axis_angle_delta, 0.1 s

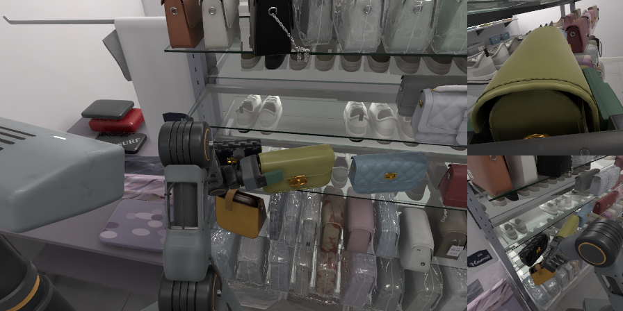R 273 -380 131, -42 -89 17, -91 42 0, 71. Camera -305 42 781, 69 -34 -64, -51 -86 -9

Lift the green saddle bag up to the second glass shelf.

position: -1.9 3.2 2.6; rotation: -0.06 0.02 -1.00 8.5; gripper: 6.1
